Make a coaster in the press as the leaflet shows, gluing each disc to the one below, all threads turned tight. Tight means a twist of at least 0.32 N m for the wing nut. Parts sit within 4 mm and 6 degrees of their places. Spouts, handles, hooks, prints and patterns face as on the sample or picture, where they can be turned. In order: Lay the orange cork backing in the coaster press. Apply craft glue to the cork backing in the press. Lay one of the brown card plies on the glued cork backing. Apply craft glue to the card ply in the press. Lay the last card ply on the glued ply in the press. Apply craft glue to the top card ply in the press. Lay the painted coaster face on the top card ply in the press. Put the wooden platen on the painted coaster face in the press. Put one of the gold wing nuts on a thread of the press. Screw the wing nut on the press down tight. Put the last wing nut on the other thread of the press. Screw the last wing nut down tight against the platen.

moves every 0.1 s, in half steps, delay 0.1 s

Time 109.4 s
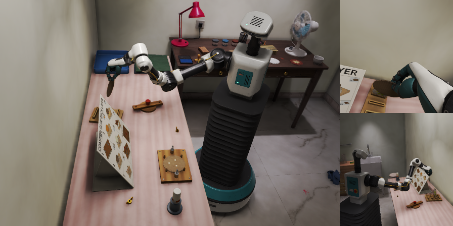C538 R441699573474596497406475525000t515542624i524552626m506554625r490542556l478542551e515717604

R616494478503506532500
R608498485499502530500
R583498493498502522500
R554498497499500514500
R526498498499500506500
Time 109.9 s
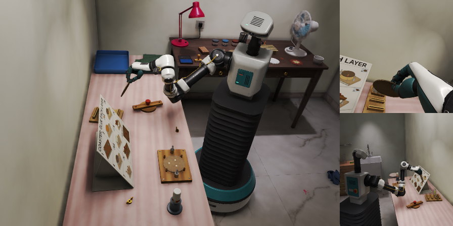C538 R464698569451587499416453529000t515542624i524552626m506554625r490542556l478542551e526734600

hold
hold
hold
R504496500
R504496498
hold
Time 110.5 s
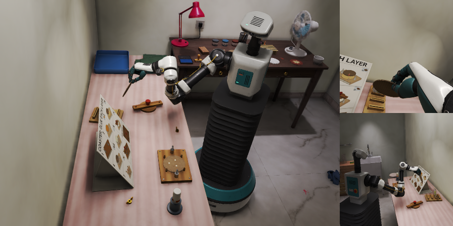C538 R466698569450586499417452528000t515542624i524552626m506554625r490542556l478542551e528736599

hold
R502496500
hold
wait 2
B502506502
B504518506
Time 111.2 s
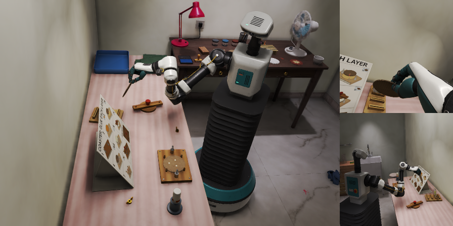C538 R466698569450586499417452528000t515542624i524552626m506554625r490542556l478542551e528736599

B507532510
B510544513
B513553515
B514559518
B514561519
